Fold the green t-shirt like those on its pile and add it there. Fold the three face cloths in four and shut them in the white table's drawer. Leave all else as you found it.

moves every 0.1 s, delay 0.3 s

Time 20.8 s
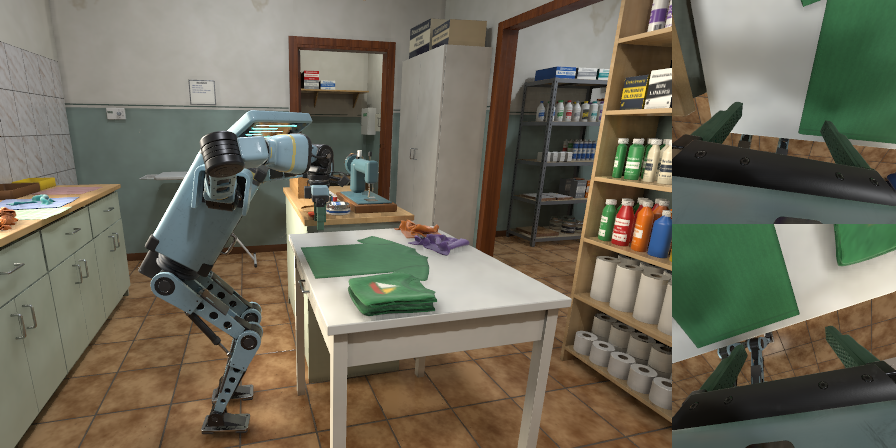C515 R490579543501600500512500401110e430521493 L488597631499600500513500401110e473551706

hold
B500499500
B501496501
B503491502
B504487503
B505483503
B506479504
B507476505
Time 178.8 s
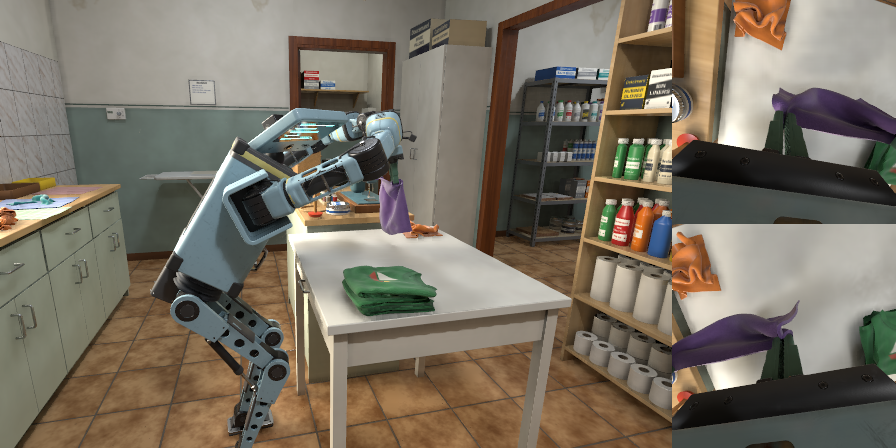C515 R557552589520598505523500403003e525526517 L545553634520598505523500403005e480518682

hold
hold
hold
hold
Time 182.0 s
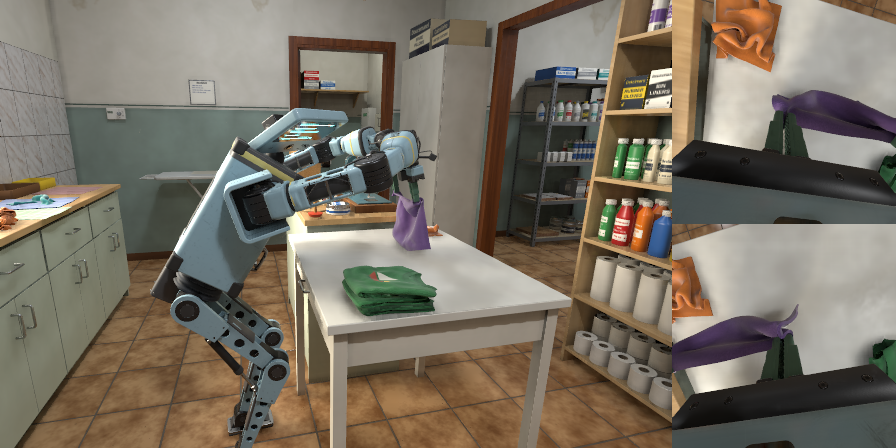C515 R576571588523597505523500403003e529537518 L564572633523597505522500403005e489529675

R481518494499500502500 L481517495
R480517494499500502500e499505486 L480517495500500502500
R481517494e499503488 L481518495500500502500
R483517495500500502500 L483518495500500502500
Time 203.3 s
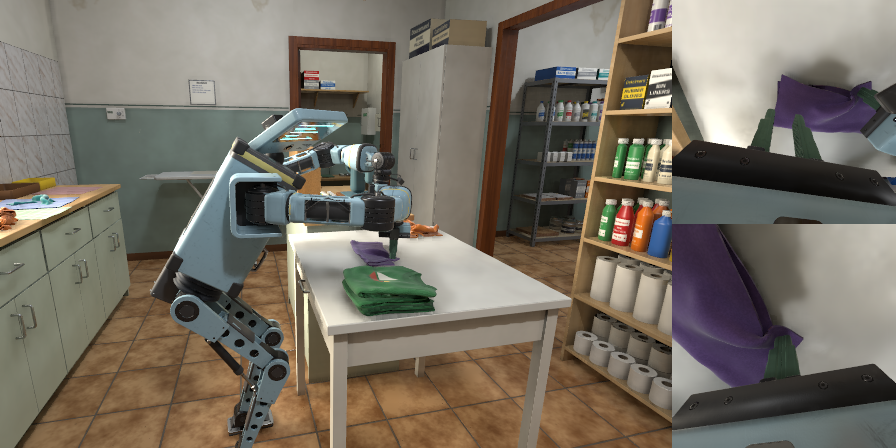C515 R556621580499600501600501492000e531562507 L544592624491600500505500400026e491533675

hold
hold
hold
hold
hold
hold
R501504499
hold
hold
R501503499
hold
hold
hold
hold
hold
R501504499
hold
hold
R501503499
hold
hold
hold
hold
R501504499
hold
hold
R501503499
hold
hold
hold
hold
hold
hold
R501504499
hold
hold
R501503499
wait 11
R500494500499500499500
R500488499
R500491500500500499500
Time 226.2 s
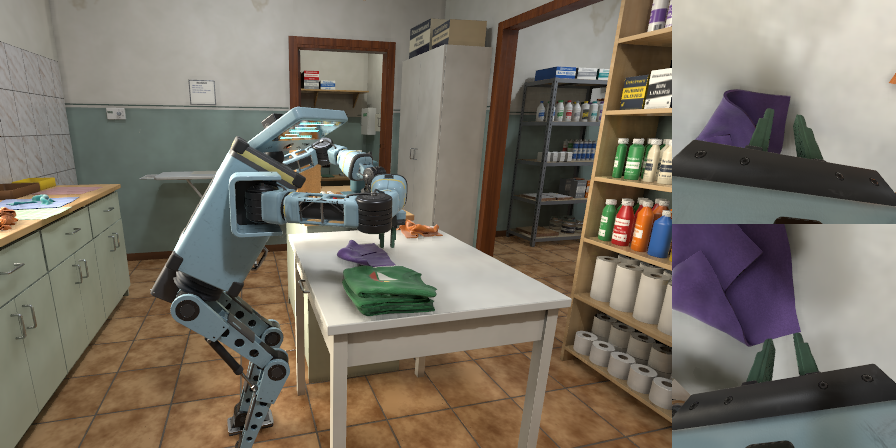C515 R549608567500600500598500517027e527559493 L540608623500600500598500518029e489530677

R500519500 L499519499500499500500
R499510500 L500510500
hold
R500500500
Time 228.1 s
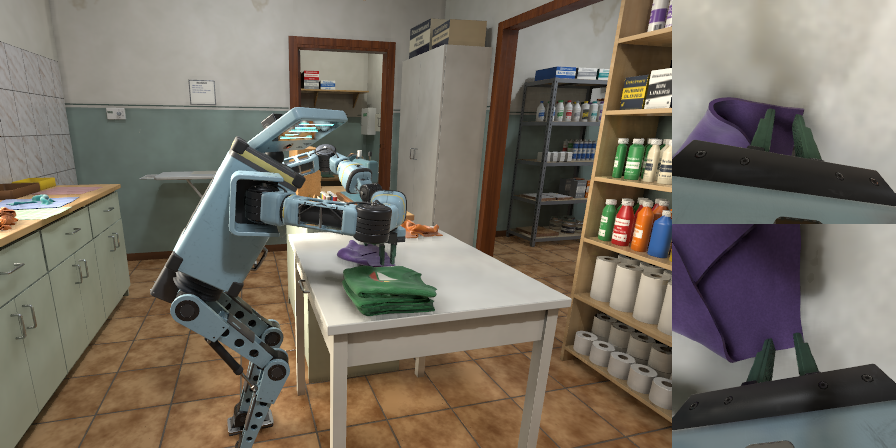C515 R549621565500600500597500522027e526565492 L537622621500600500597500522026e492537676

R500503500500500500497 L500503500500500500497
hold
R501503500500500500497 L501503500500500500497
hold
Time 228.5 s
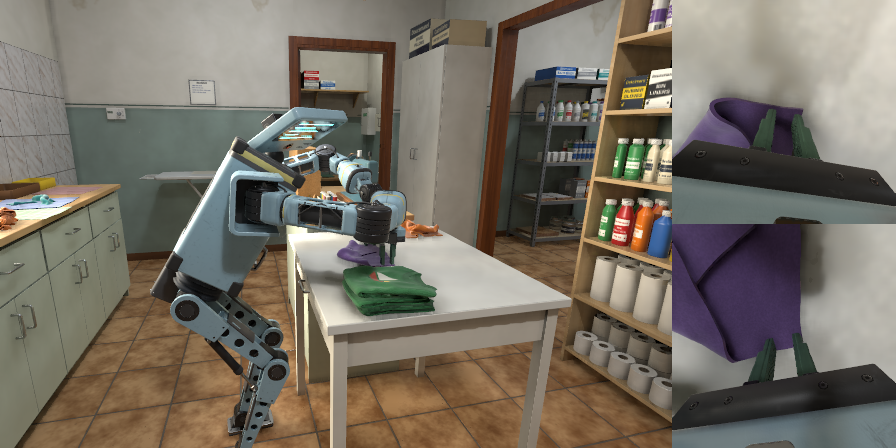C515 R549621565501600500597499522022e526565492 L537622621500600500597500522021e492537676

R500503500500500501497 L500503500500500500497
hold
R500503500500500500497 L500504501500500500497
hold
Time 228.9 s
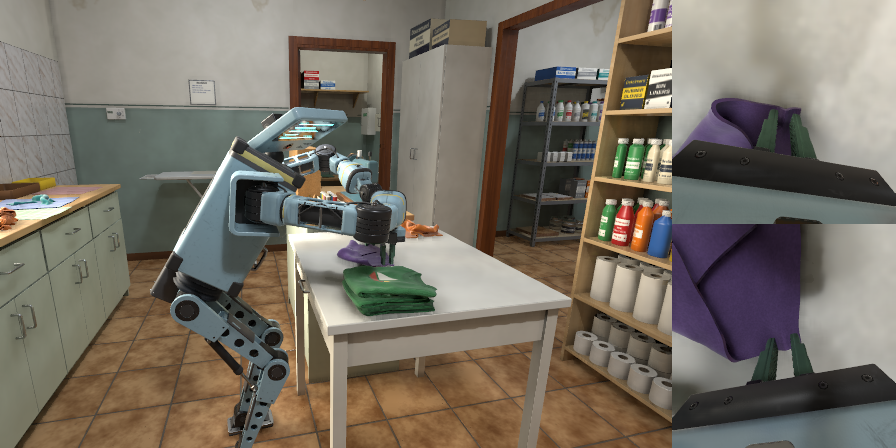C515 R549621565500600500597500522017e526565492 L537622621501600500597499522015e492537676

R500503499500500500497 L500503501500500500497
hold
R500503500500500501497 L501504500500500501497
hold
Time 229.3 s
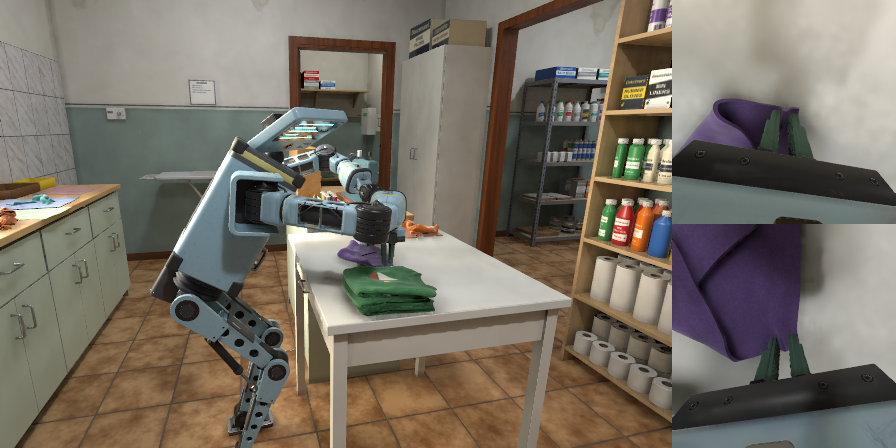C515 R549621565501600500597499522012e526565492 L537622621501600500597499522010e492537677

R500504499499500500497 L500503501
hold
R500503499
hold
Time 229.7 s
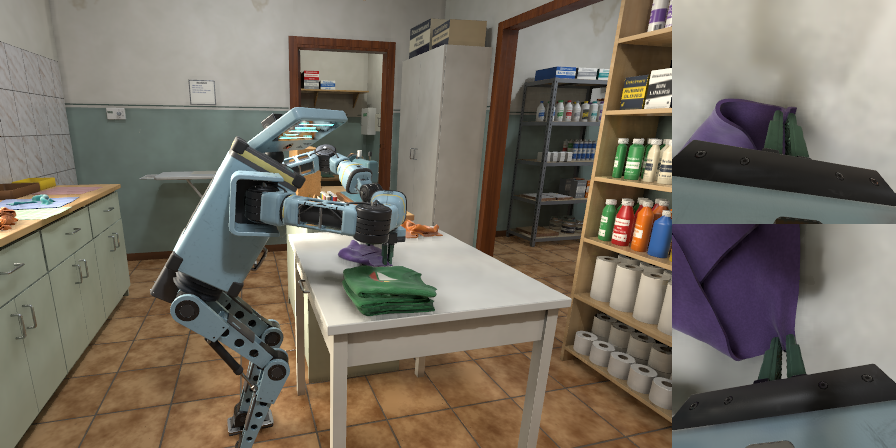C515 R549621565501600500597499522004e526565492 L537622621500600500597500522006e492537677

L500504500
R500504500500500501507
hold
R500503499
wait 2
L500503500
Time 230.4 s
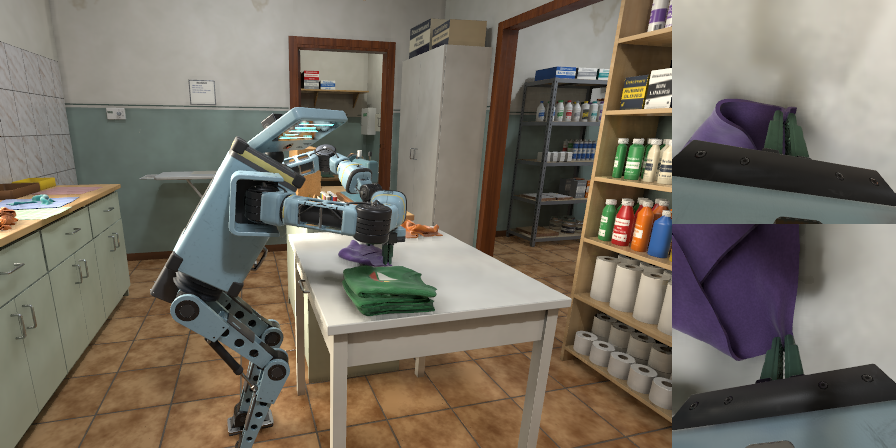C515 R549621565500600501597500522005e526565492 L537622621500600500597500522006e492537677

hold
hold
R500504499 L500504500
hold
hold
L500504500500500500500
R500503499
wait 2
R501497499499500500490 L500497501
R502489499 L501489501
R503479500 L502478501
R504472501 L502471501
R505469501500499500500 L503469501
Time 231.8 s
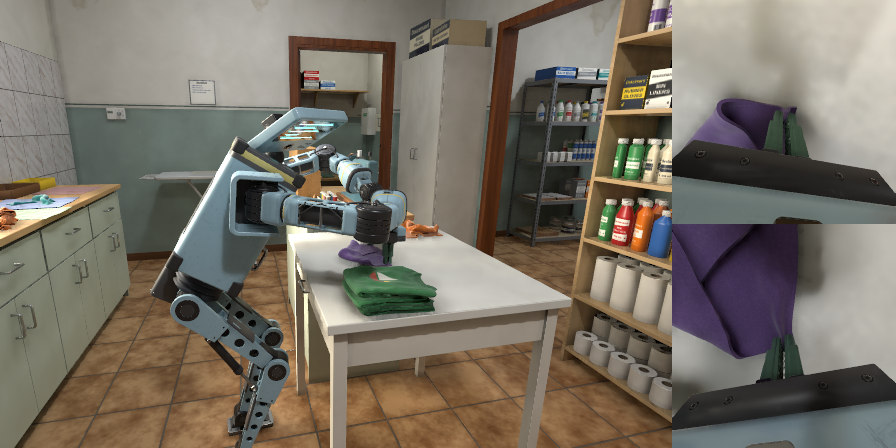C515 R549619565500600500597500522004e526564492 L538620621500600500597500522006e491536677

R506469501500499499500 L504469501501500499500
R507470501500500498500e501483503 L506469501501500498500
R508470501500500498500e501483504 L506469501501500498500
R509470502500500498500e501485505 L507470502501500498500
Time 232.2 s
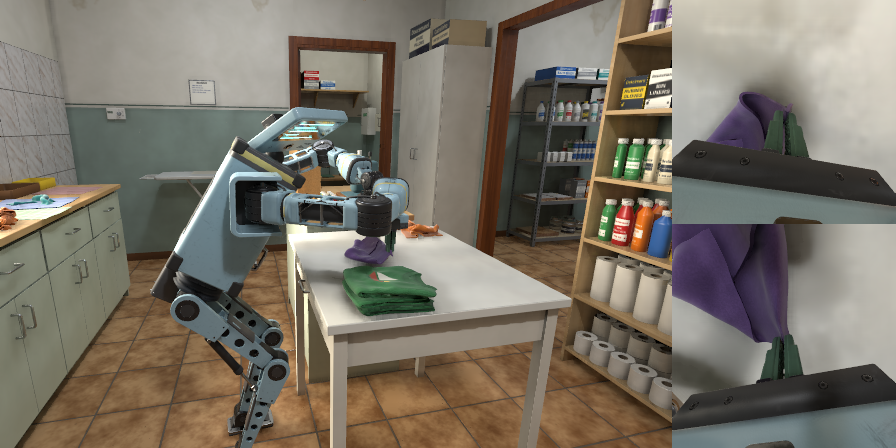C515 R552606566501600500597499523004e527559493 L539607622501600500597499522006e489530678

R509470503501500497500e501485506 L509470502501500498500
R510471503501500497500 L509471502500500497500
R511472502500500497500 L510472502500500497500
R512472503500500497500 L511472503501500498500
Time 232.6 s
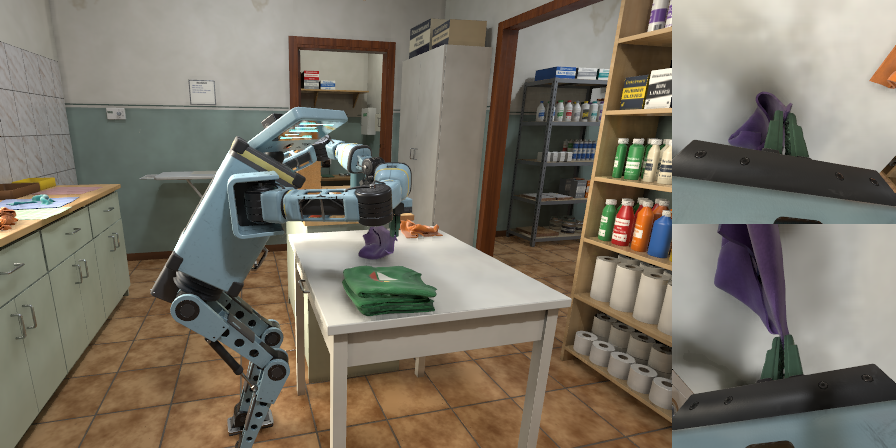C515 R555592567505600501597495523004e527552495 L543593623504600501597496522006e487524676

R514473504501500497500 L512472502501500497500e497488491
R515473503501500497500 L514473503501500497500
R516473504501500497500 L515473504501500497500
R518474505500500497500e500483513 L517474504501500497500
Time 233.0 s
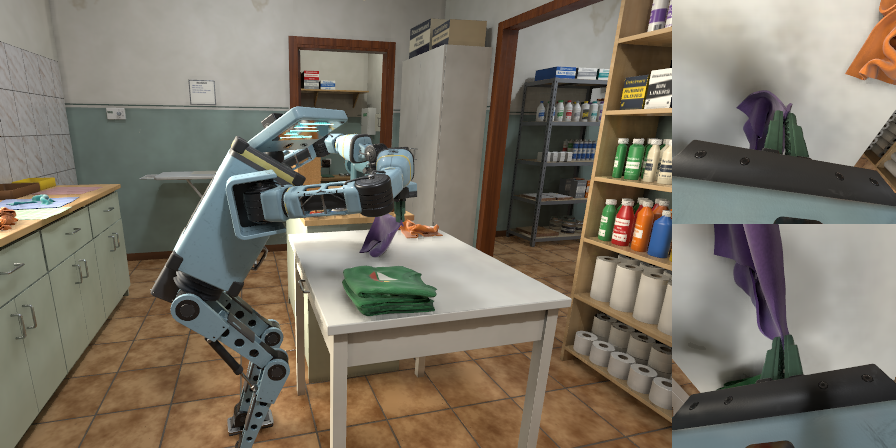C515 R561580568509600502597491523004e528546498 L547581624509600502597491522006e485519674

R519475505500500496500 L518475505501500497500
R520475505501500496500 L519475504501500497500
R520476505501500497500 L520476504501500497500
R517481504501500497500 L517482504500500497500
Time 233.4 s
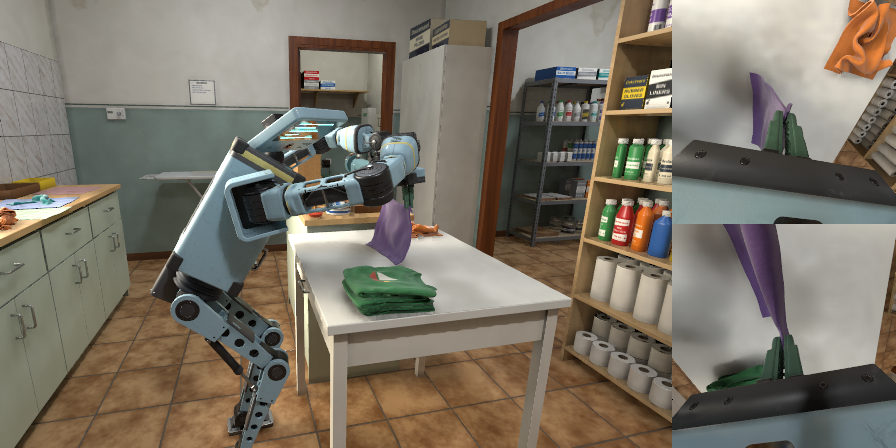C515 R568568570513599502597487522004e528539504 L555569625513599503597487522005e485517670

R513487503 L512488503500500498500
R507493501 L506493502
R502498500500500499500
hold
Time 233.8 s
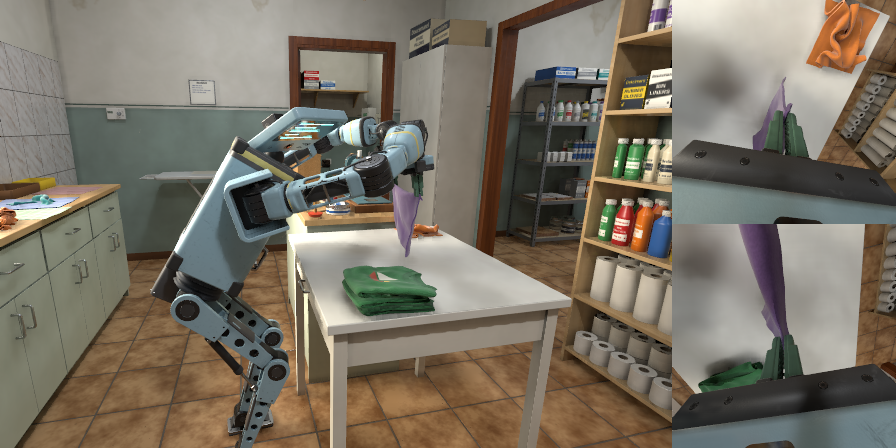C515 R576560571516599504596484522004e528535510 L562561627516599504596483522005e487516664

hold
hold
hold
hold
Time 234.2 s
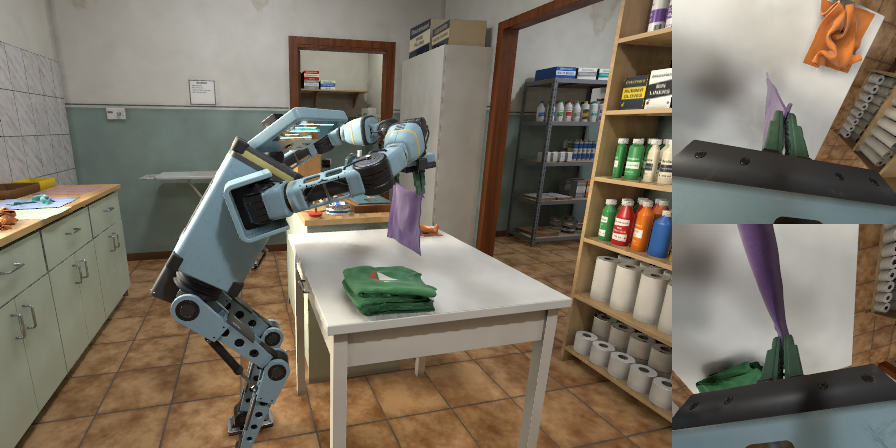C515 R576559571517599504596483522004e528535510 L563560627516599504596483522005e487516664

hold
hold
hold
hold
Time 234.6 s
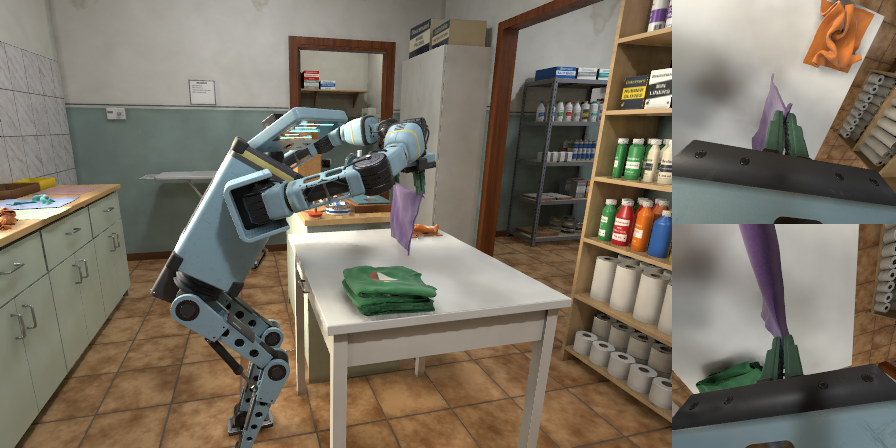C515 R576559571517599504596483522004e528535510 L563560627516599504596483522005e487516664

hold
hold
hold
hold
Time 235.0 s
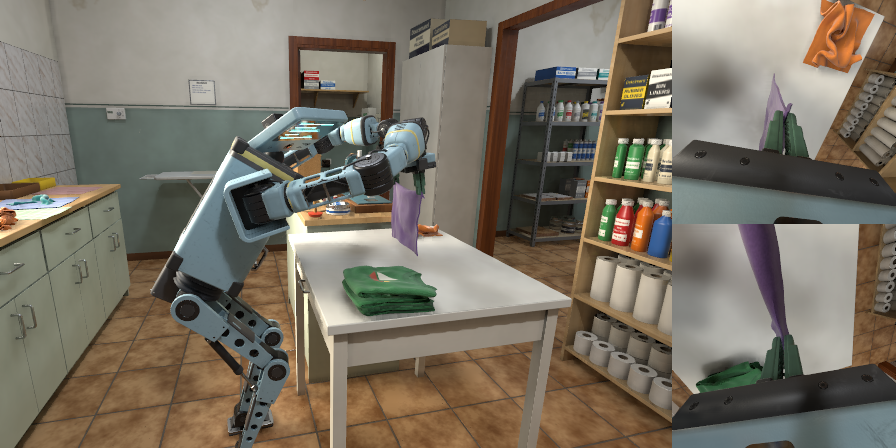C515 R576559571517599504596483522004e528535510 L563560627516599504596483522005e487516664

hold
hold
hold
hold
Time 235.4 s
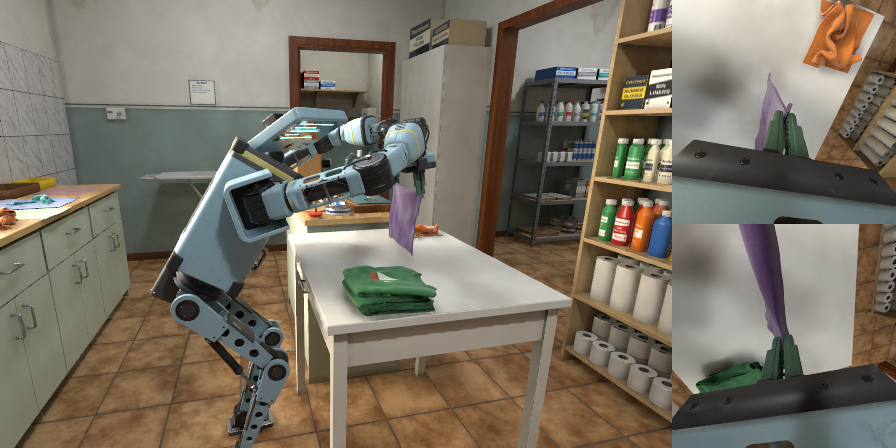C515 R576559571517599504596483522004e528535510 L563560627516599504596483522005e487516664

hold
hold
hold
hold
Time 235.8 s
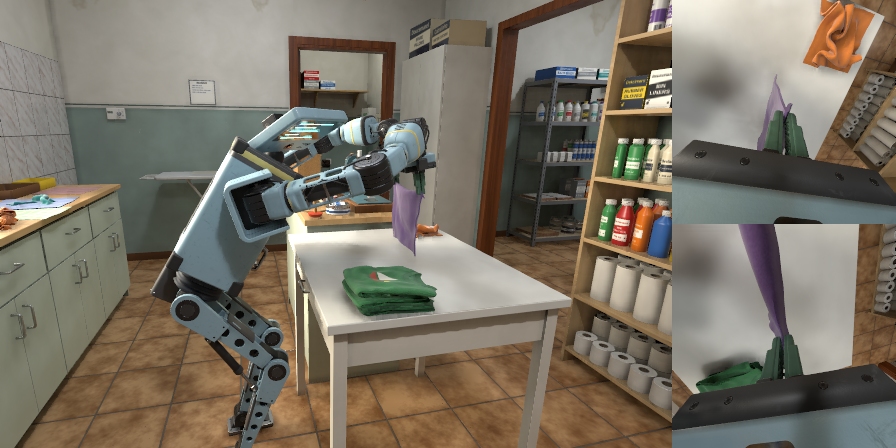C515 R576559571517599504596483522004e528535510 L563560627516599504596483522005e487516664

hold
hold
hold
hold
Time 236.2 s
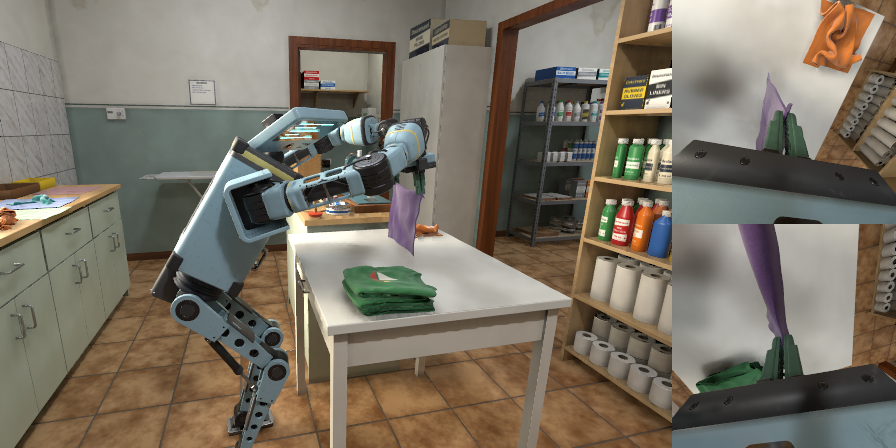C515 R576559571517599504596483522004e528535510 L563560627516599504596483522005e487516664

hold
hold
hold
hold
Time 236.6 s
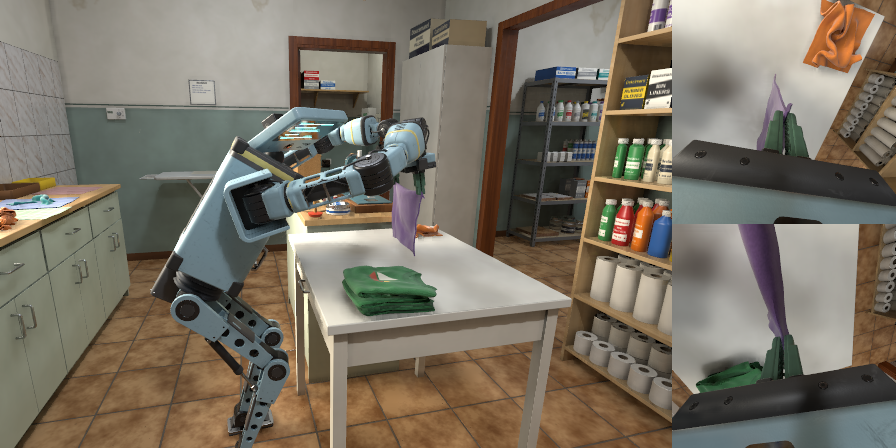C515 R576559571517599504596483522004e528535510 L563560627516599504596483522005e487516664

hold
hold
hold
hold
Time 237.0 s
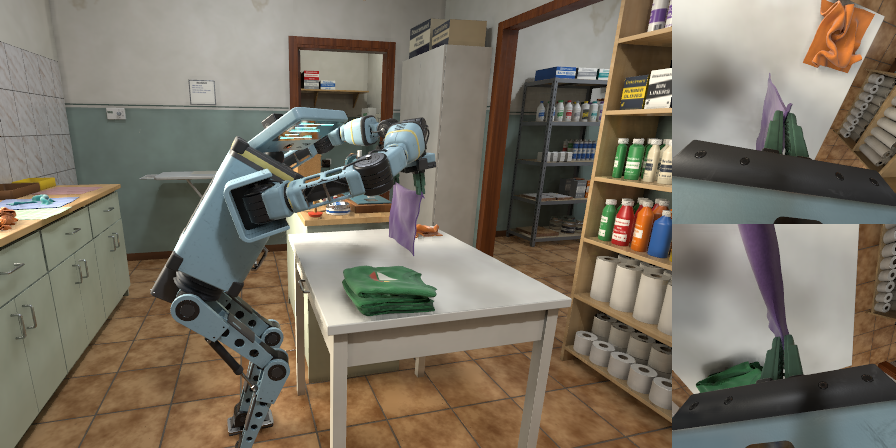C515 R576559571517599504596483522004e528535510 L563560627516599504596483522005e487516664

hold
hold
hold
hold
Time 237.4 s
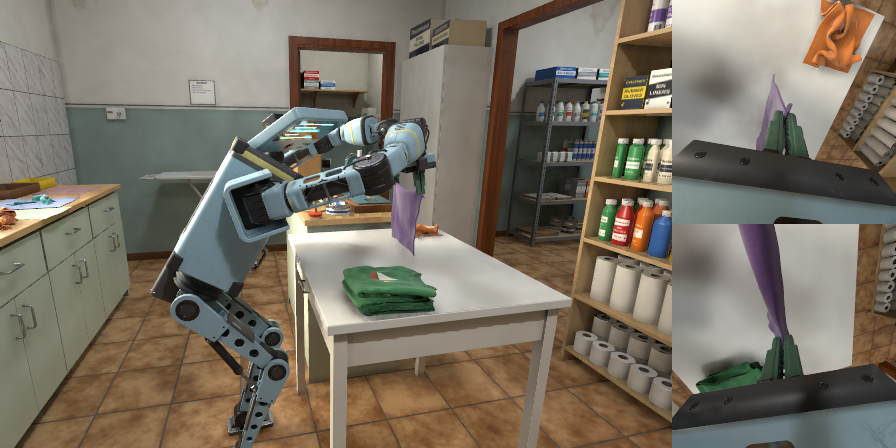C515 R576559571517599504596483522004e528535510 L563560627516599504596483522005e487516664

hold
hold
hold
hold
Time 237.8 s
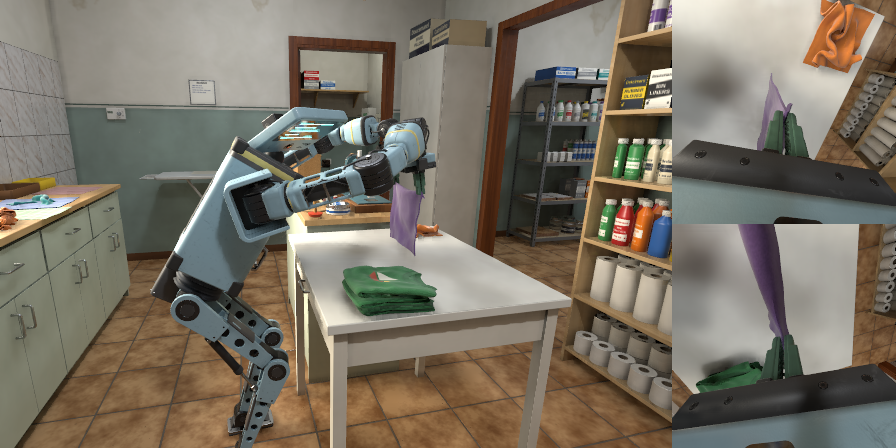C515 R576559571517599504596483522004e528535510 L563560627516599504596483522005e487516664

hold
hold
hold
hold
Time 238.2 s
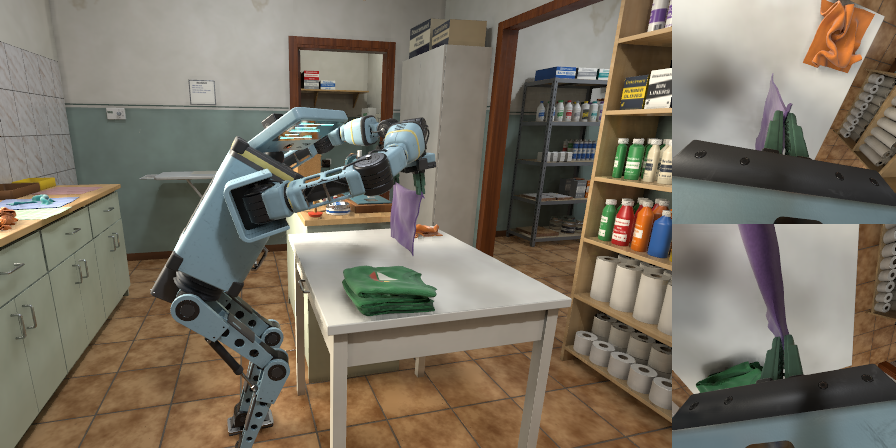C515 R576559571517599504596483522004e528535510 L563560627516599504596483522005e487516664

hold
R496503499e499499495 L497504499
R492507498e498497491 L493507498
R488510497500500501500e497499487 L488511497500500501500
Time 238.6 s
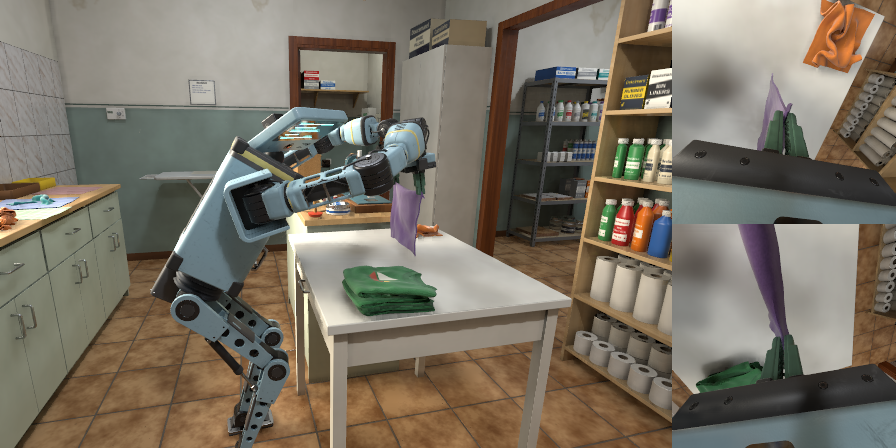C515 R576559571517599504596483522004e528535510 L563560627516599504596483522005e487516664

R485513496500500502500e498502487 L485513497500500502500
R483515496500500503500e499506487 L483515496499500502500
R483515496e500507489 L483515496499499502500
R483514496499500502500e499506489 L483514496
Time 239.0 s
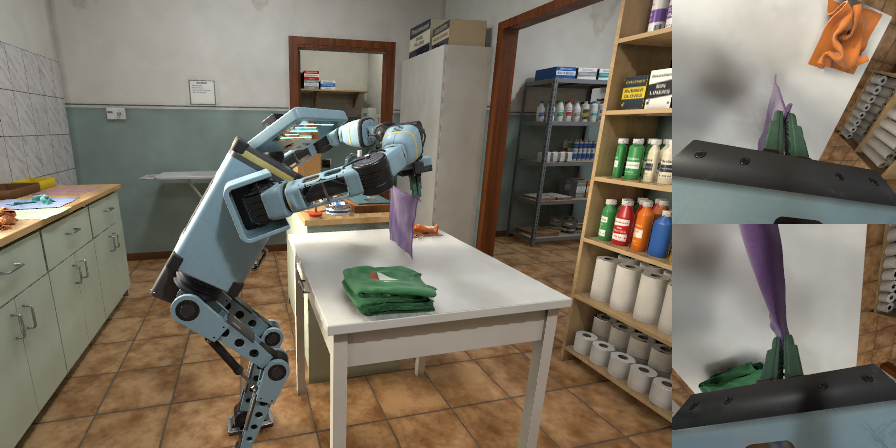C515 R571563570516599503596484522004e527535505 L558565626515599504596484522005e486516668

R482514496499499502500 L482514496500500502500
R482514496500500502500 L482514496499500503500
R482514496500500502500 L483514496
R483515495499500502500 L484515496500500502500
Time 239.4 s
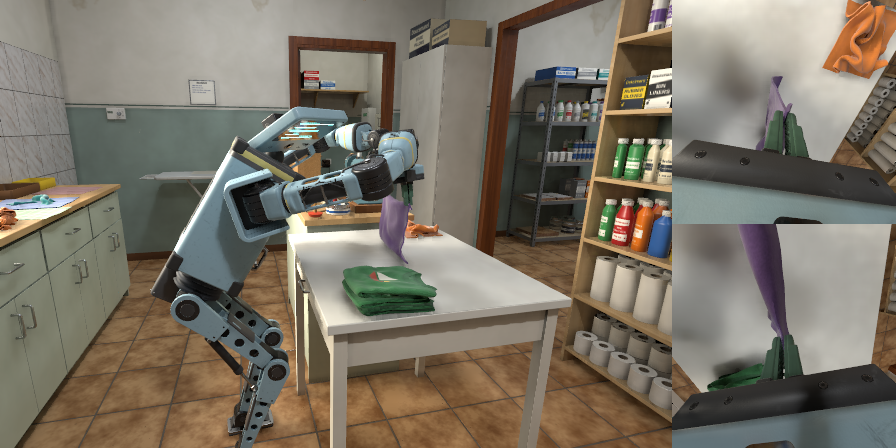C515 R563570569512599503596487523004e527538500 L550571624513599503597487523005e484516673

R484515496499500502500 L484515496500500502500e497499505
R485516496500500502500 L485516496499500502500e497499505
R485517496500500502500 L485516496
R485516496500500502500 L485517497500500502500
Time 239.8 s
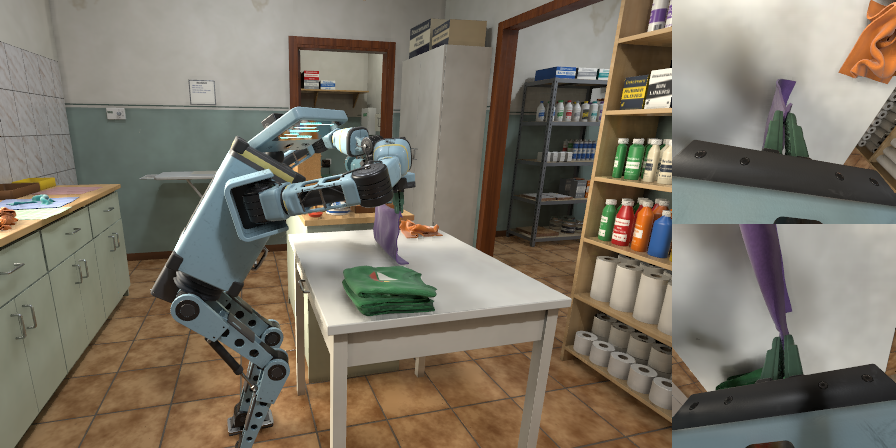C515 R556576567510599502597490523004e526541495 L543578622510599503597490523005e483516676

R484516496500500502500 L485516497
R484516496499500502500 L484516497499500502500
R485516497 L484516496
R485516497500500502500e498505494 L485517496500500502500
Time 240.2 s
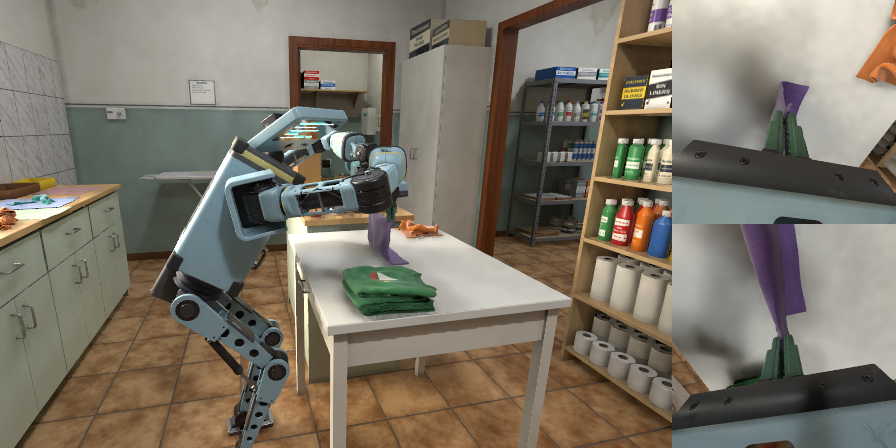C515 R549584565507600502597492523004e525545491 L536585621508600502597492523005e482517678

R484516496500500502500e497504491 L485516496500500502500
R484516496500500502500 L485516496
R484516496499499502500 L485516497499500502500
R485516496499499503500 L484516497499500503500
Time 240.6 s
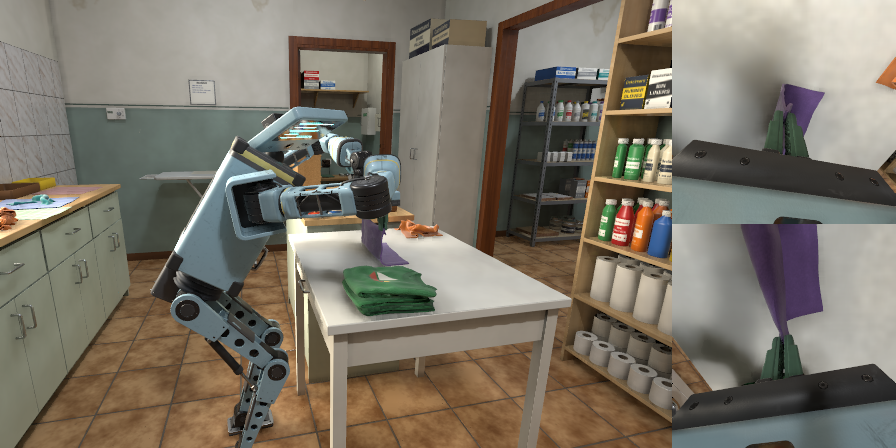C515 R542591564505600501597495522004e524548488 L529592619505600501597495523005e482519680

R485515496500500503500 L485515497499500503500
R487512497500500503500 L487513497
R491509498499500502500 L491509497500500502500
R495505499 L496504499
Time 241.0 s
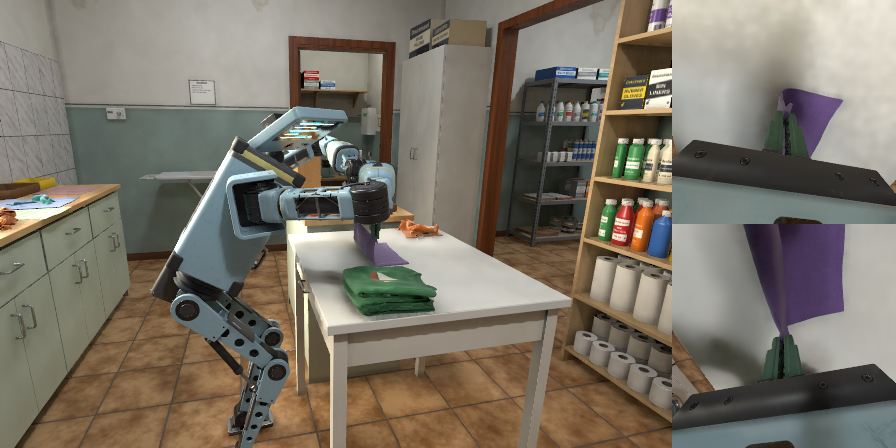C515 R535598562502600501597498523004e524551486 L522599618502600500597498523005e483521681

hold
hold
L499500500
hold
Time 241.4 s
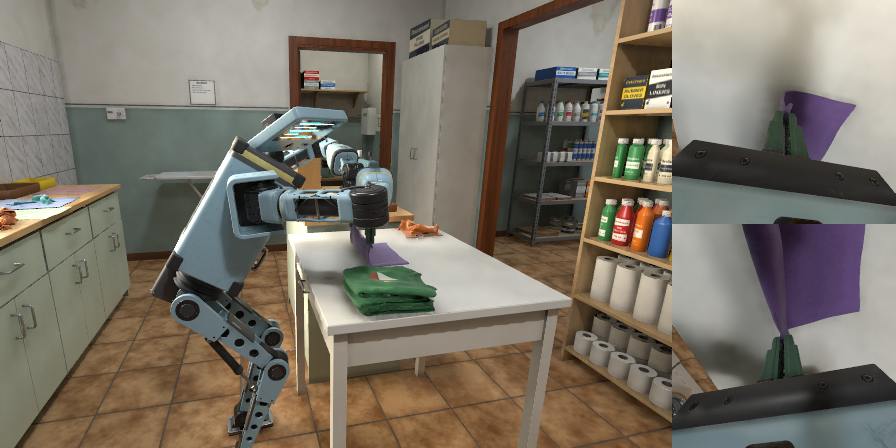C515 R533601561500600500597500523004e523552485 L519602617500600500597500523005e483522681

L500500500
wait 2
R504500501 L504501501500500499500
R508501502500500499500 L509502502
R513503503501500498500 L513503504500500498500e501500498
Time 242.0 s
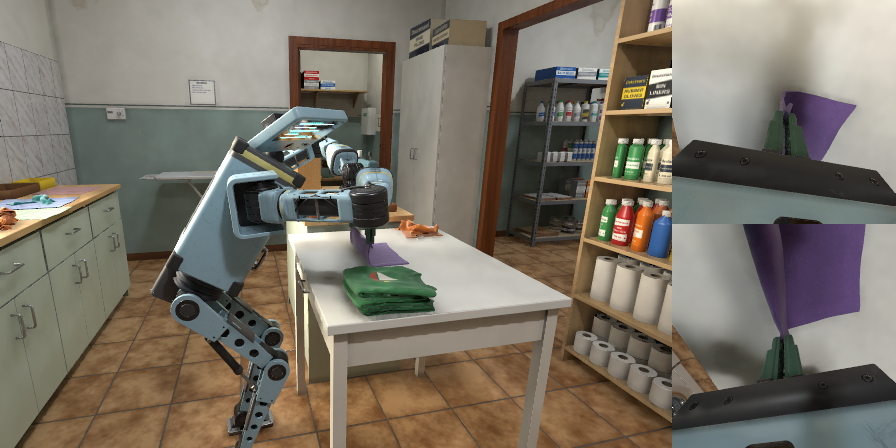C515 R533600561500600500597500523004e523552485 L519602617500600500597500523005e483522681

R516505504501500498500 L516504505501500497500
R516505505501500498500 L517505505501501497500
R516506505501500497500 L517506505500501497500
R516507504501500496500 L517507505500500497500
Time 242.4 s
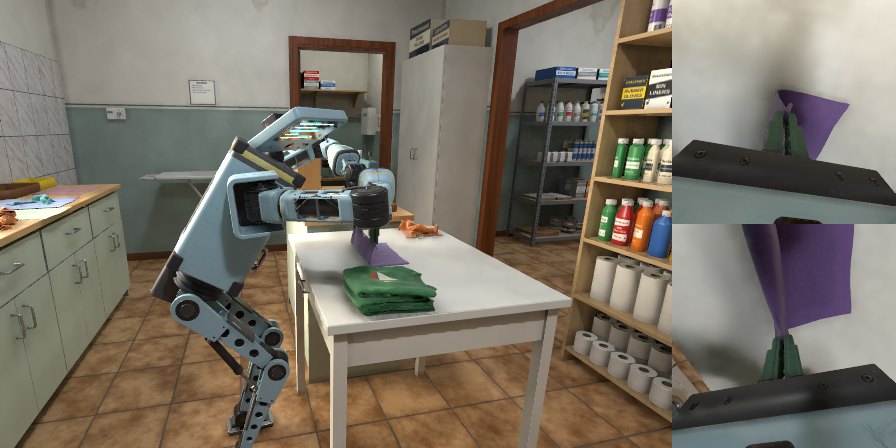C515 R538602563502600501597498523004e524553487 L525603619503600501597497523005e484522680

R516507504501500496500e501499502 L517507504501500496500
R516507504501500496500 L517508504501500496500
R516508504501500496500 L517508504501500496500
R515510504501500496500 L517509504501500496500
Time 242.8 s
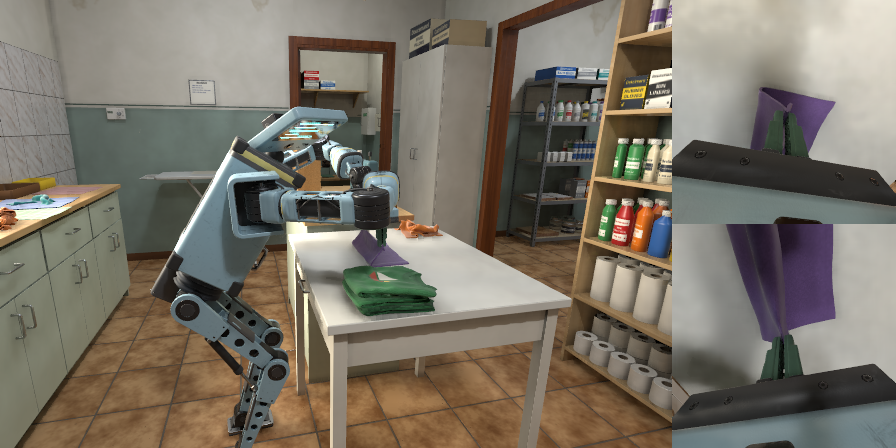C515 R545605565507600502597492523004e525554488 L532606621508600502597492522005e486525680

R514510504501500496500 L516509503501500496500
R514510504501500496500 L516510503501500495500
R515510503501500495500 L516511504501500495500
R514511503501500495500 L514512504501500496500
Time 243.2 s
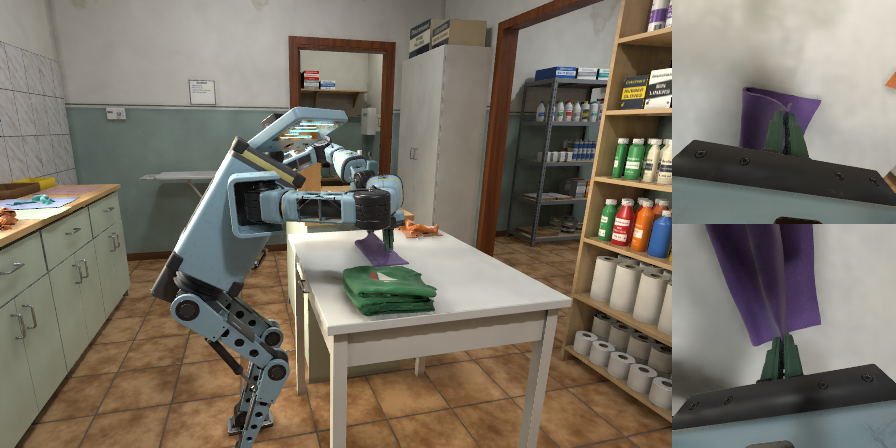C515 R552609566513599503597487523004e526556490 L540610622513599503597486522005e488528678

R511513503501500496500 L512512503501500496500e504504495
R507512502 L508511502e503503496
R504508501501500499500 L504508501e502503498
R501504500 L501505501
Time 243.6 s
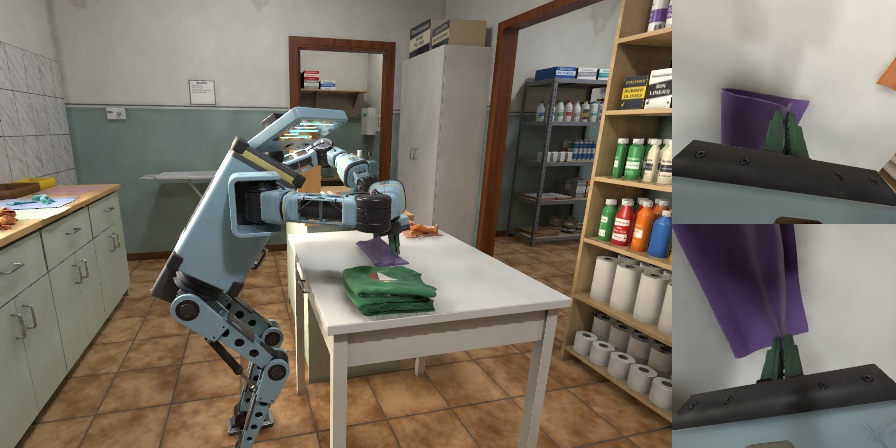C515 R558614567519598504595481522004e526559491 L546615624520598505596480522005e490531677

hold
R500500500500500499500
hold
hold
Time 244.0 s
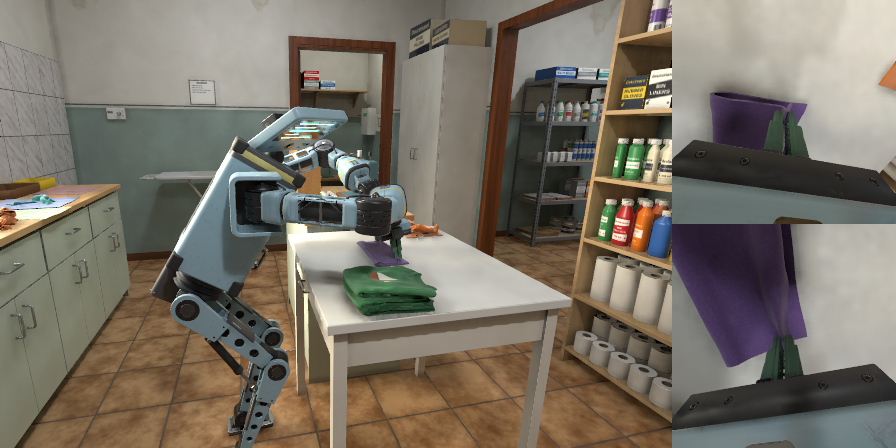C515 R559616568520598505595480522004e526560491 L547618624521598505595479522005e490532676

R503500501500500500526 L503499500500499500525
R505500502 L506499501
R504500502
hold
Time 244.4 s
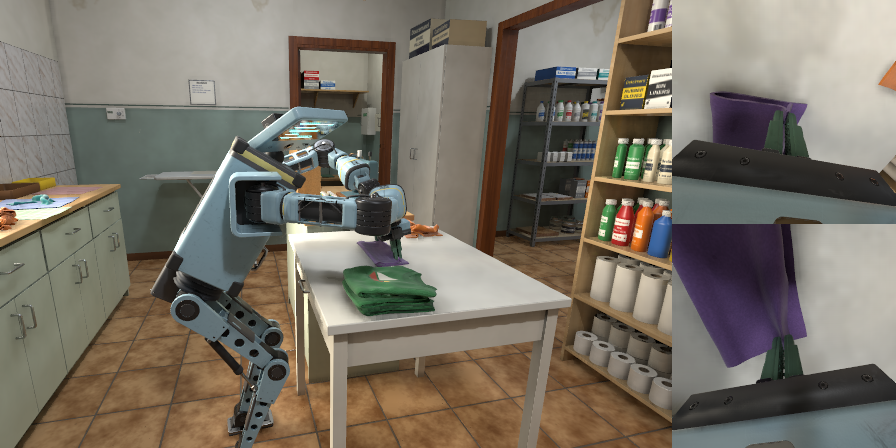C515 R559616568520598505595479522011e526560491 L547617624521598505595479522012e490532676

L500500500
hold
hold
hold
R499493500500500502500 L499493500499500502500
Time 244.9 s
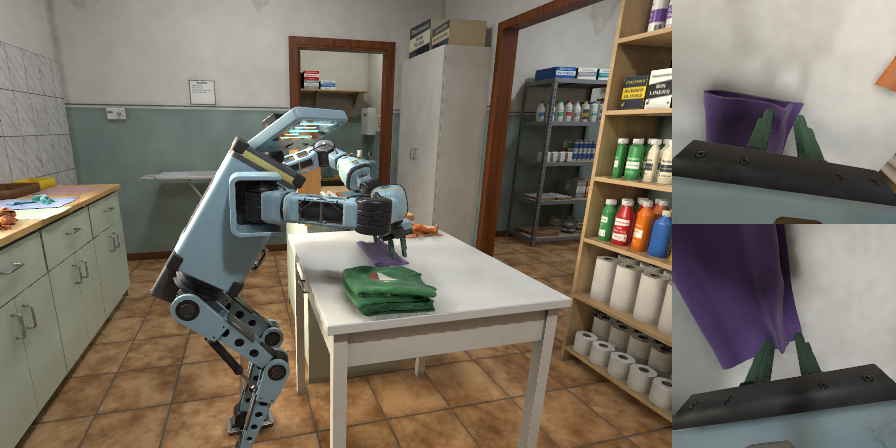C515 R560616568520598505595479522030e527560492 L548617624521598505595479523030e491532676

R497485499499500504500 L497485499499500504500
R496476499498501505500 L495476499499500506500
R495472499498500507500 L495472499498500507500
R496475499499500506500 L496475500498500506500
R497482499499500504500e500487502 L497483500499500505500
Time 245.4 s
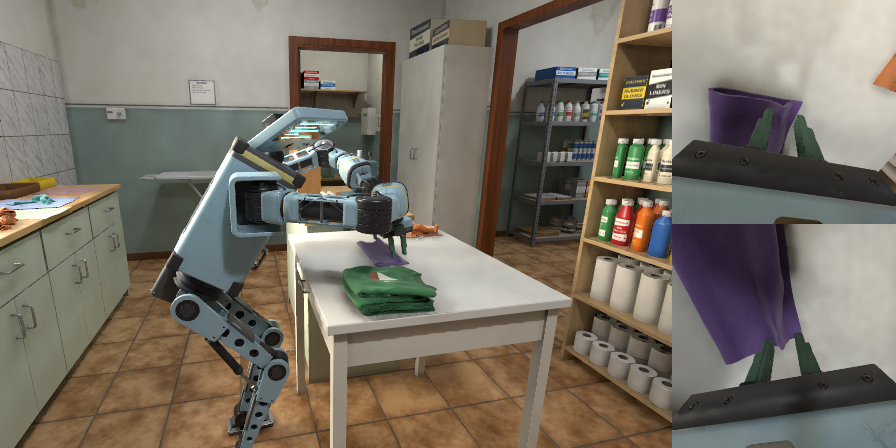C515 R559612568516599504596483522030e527557493 L547613624516599504596483523030e490530676

R498491499e500492501 L498491499
R500497500499500501500
hold
hold
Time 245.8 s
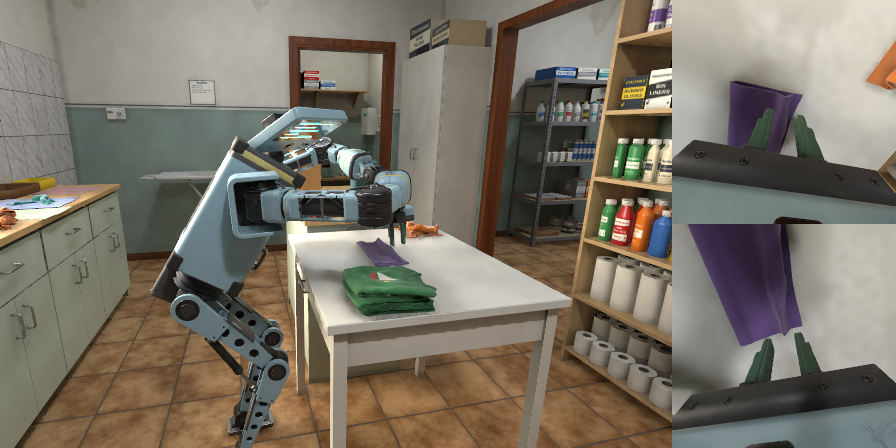C515 R558602568509600502597491522030e527553494 L546603624508600502597492523030e489528676

hold
hold
L500500500 B500502500
B500503500
B500504499
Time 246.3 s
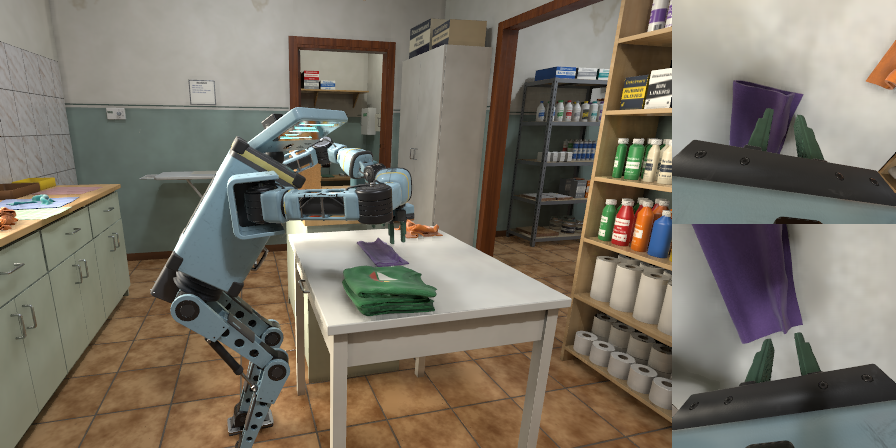C515 R558602568508600502597492522030e527553495 L546603624508600502597492523030e489528676

B500505499
B500506499
B500507500
R500500500 B500508499
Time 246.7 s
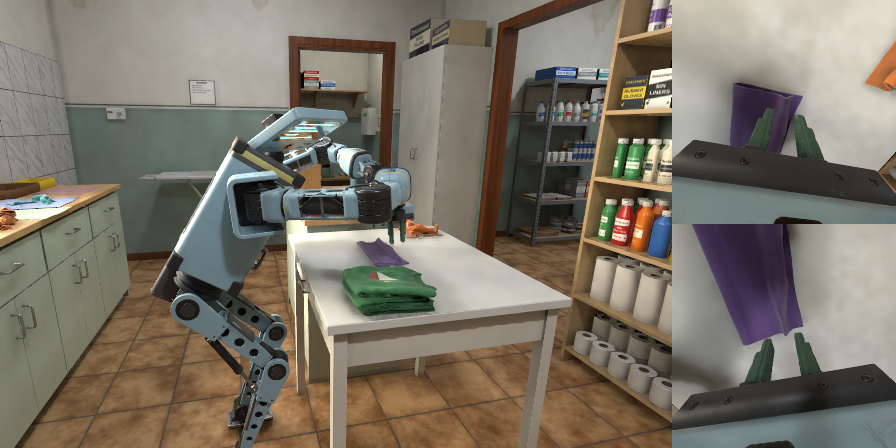C515 R557602569508600502597492522030e527553496 L546603625508600502597492523030e488528678

B500509499
B500509499
B500509499
B501510499
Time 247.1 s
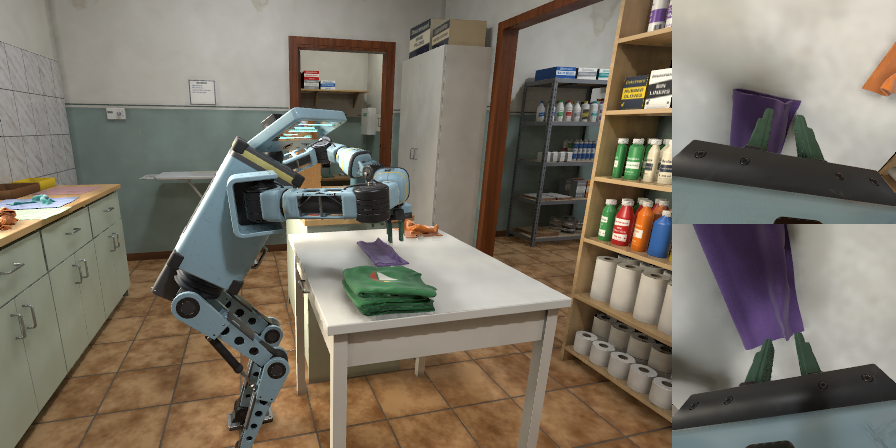C515 R556602572508600502597492522030e526553499 L545603628508600502597492522030e488528681

B501510499
B500510499
B500510499
B500511499
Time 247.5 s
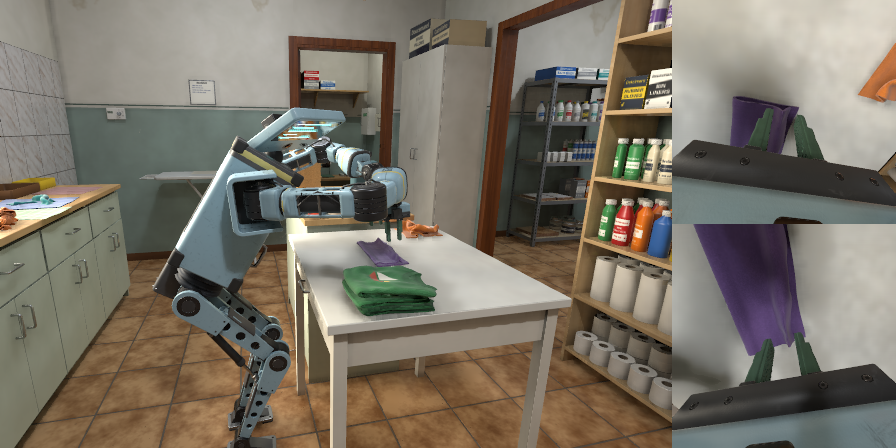C515 R556602576508600502597492522030e525553503 L544603632508600502597492522030e487528685

B500510498
B500509498
B500509499
B500509500
